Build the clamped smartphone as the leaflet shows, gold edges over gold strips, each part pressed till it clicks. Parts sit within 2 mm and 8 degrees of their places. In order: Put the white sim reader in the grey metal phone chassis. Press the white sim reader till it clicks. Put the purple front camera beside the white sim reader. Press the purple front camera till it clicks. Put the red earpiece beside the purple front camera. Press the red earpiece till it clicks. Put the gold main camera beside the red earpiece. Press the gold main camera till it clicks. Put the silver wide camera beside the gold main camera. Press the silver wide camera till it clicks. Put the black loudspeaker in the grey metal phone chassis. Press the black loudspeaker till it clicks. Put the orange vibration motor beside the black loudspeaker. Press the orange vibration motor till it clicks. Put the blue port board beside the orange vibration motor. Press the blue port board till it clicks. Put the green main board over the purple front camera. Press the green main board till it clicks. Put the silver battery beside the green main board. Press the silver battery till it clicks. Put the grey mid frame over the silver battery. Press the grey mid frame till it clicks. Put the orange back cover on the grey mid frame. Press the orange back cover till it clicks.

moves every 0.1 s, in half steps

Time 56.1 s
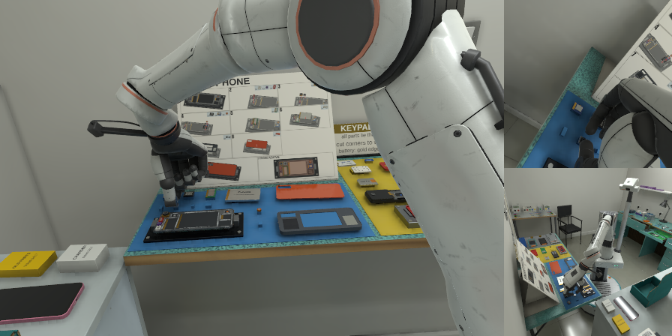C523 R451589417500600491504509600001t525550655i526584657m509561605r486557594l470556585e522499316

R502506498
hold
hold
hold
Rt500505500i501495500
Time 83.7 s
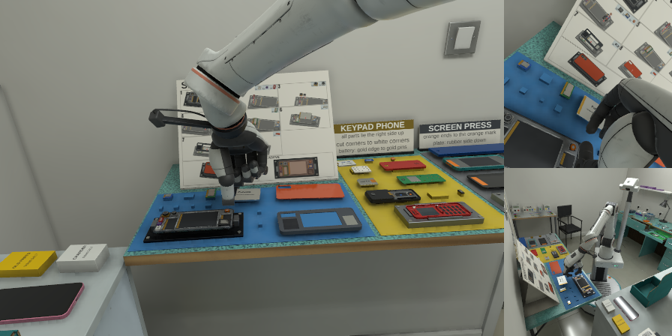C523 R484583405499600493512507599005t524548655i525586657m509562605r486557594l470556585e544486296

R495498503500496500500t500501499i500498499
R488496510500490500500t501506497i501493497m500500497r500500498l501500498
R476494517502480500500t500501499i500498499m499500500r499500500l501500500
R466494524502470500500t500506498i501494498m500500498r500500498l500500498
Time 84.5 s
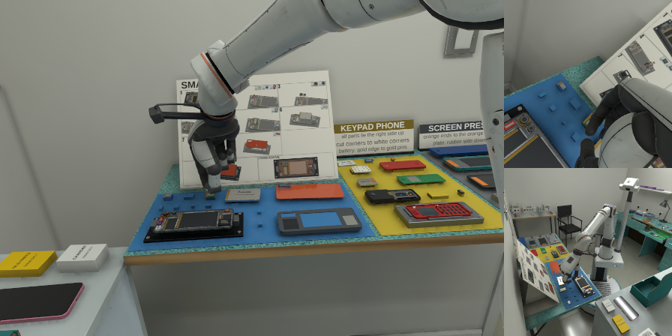C523 R470580415502600495462506592000t525552654i526582656m509562605r486557593l469555584e540489304

R461492529503448505500
R459494530501446504500
R457500530501444506500
R457504530501444506500
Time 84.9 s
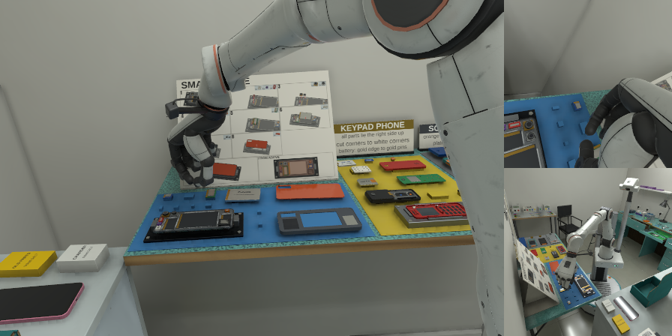C523 R461580422503600497428504569000t524550655i526583657m509561605r486557594l469555584e536494315

R457506530503444507500
R453508531503440507500
R453508531501444506500
R455510529501452504500
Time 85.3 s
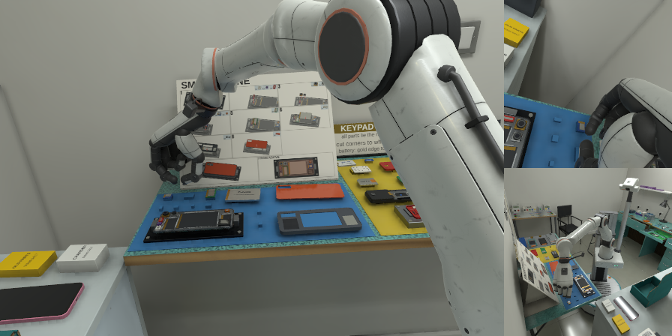C523 R450582429502600499405502532000t524550655i526583657m509561605r486557594l469555584e530505330

R462508525501460504500
R467506520499470504500
R476504515500480502500
R483504511500490502500
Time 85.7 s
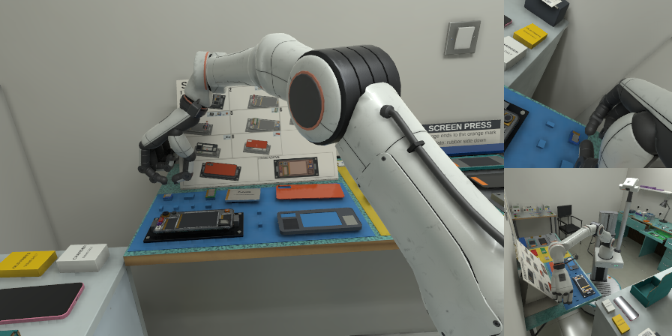C523 R444583433501600500401501513000t524550655i526583657m509561605r486557594l469555584e524518342

R489500506500496502500
hold
hold
hold
hold
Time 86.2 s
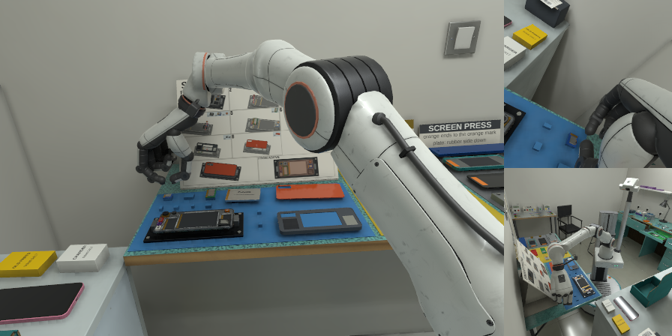C523 R443583434501600500401501511000t524550655i526583657m509561605r486557594l469555584e523521344

hold
R499510494
R499522487
R497526485500498500500
R499522487
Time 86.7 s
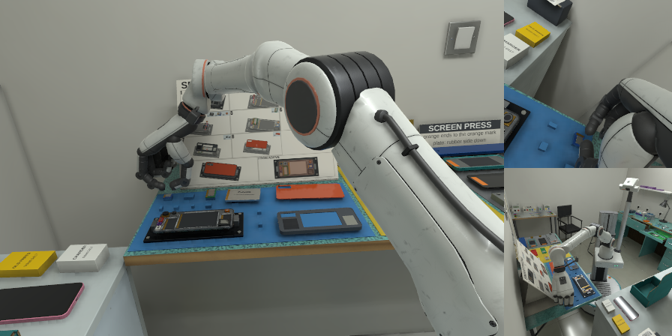C523 R442587432501600499401501511000t524550655i526583657m509561605r486557594l469555584e523520343

R500516492
R501508496
R500504498
hold
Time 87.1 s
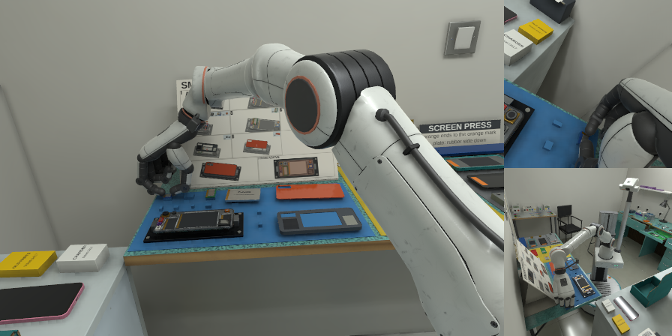C523 R442591432501600500401501511000t524550655i526583657m509561605r486557594l469555584e523519342

Ri499501500
hold
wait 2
Rt500503500i500498500
Rt500506500i501495500
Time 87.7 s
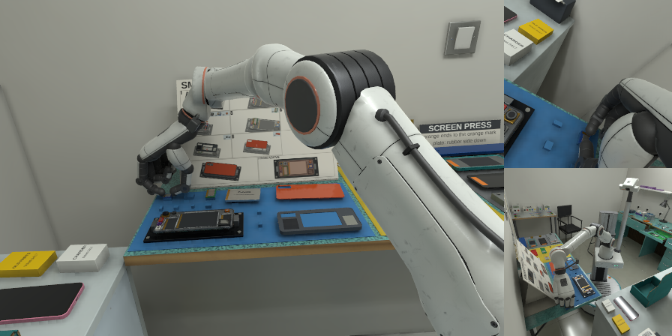C523 R442591432501600500401501511001t524550655i525583656m509561605r486557594l469555584e523519342

hold
Rt500499499i500499500
Rt500502498i500498499m500500499r500500499l501500499
Rt500504497i500497498m500500496r500500496l501501496
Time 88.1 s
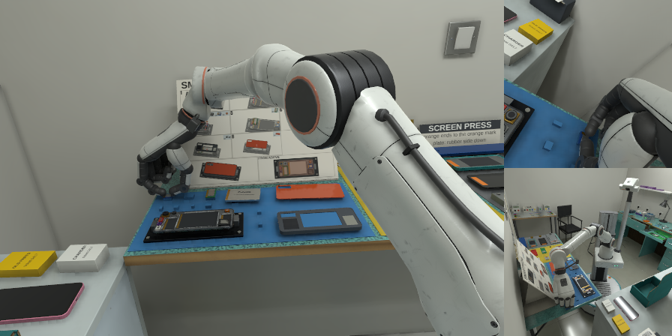C523 R442591432501600500401501511000t524552655i526580657m509561605r486557594l470555584e523519342

Rm500499495
Rm500500495r500500496l501501496
Rm500500495r500500496l501501497
Rm500500495r500500496l500501497
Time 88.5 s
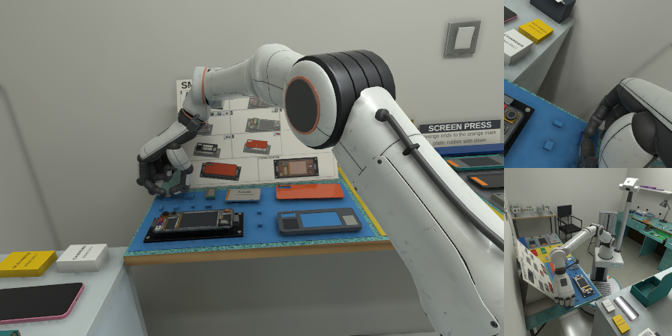C523 R442591432501600500401501511000t524552655i526580657m509561599r486557589l470557580e523519342

R502494498m500500496r500501496l500501497
R502488498t501504498m500500496r500501496l500501497
R500482498
R500478498i501496498m500501498r499501498l500501498
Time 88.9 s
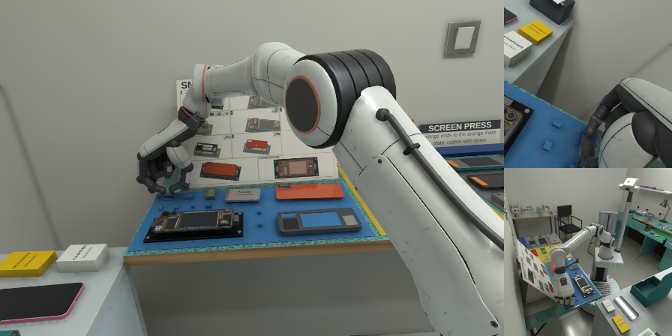C523 R442589432501600500401501511000t524552655i526581657m509561593r486558583l470558575e523519342

R501476496
R501482496m500502499r499502498l500500499
hold
hold
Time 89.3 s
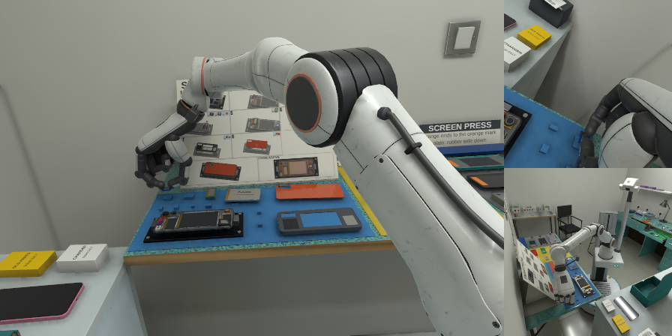C523 R442586431501600500401501511000t524552655i526581657m509563592r486560582l469559574e523519342

hold
R505490495
R510482490
R527478477
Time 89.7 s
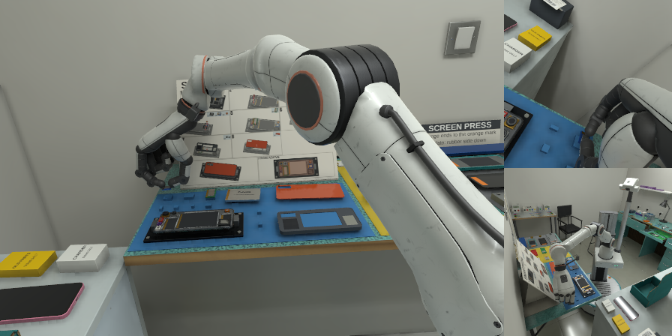C523 R442585431501600500401501511000t524552655i526581657m509563592r485560581l469559574e524517341

R545480460
R565480444
R575482434500498500500
R578488431
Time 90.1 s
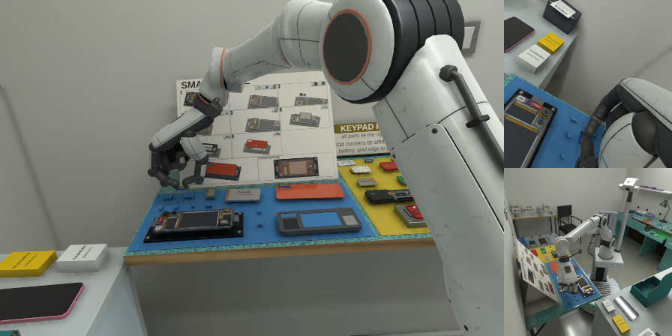C523 R456581420500600501401500510000t524552655i526581657m509563592r485560581l469559574e533503329

R580496429
R578504431
R575508436
R565512442
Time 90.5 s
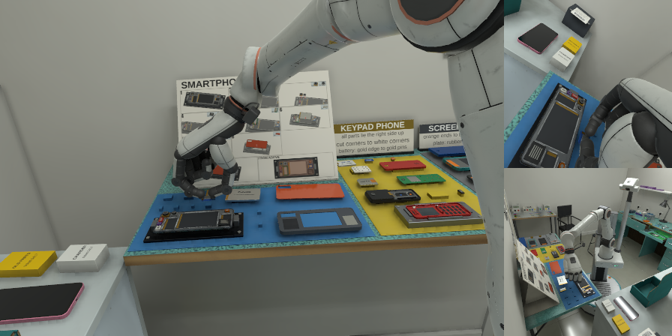C523 R472582406499600501401499510000t524552655i526581657m509563592r485560581l469559574e543492314

R553514454
R533518470
R520522484
R508518491
